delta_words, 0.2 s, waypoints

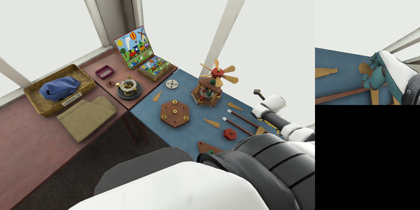R 655 684 372, 0 100 -2, 94 1 33, 18, tips 17 24 107, 17 68 108, 6 45 62, -10 43 56, -22 42 51. Base. Camera 732, 0 83 55, 100 0 0

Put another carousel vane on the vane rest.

R right 9 up 5 near 25 tipnear 1 cw 15 close 15t499504498i501494497m500500500r500500500l501499501 B500500500
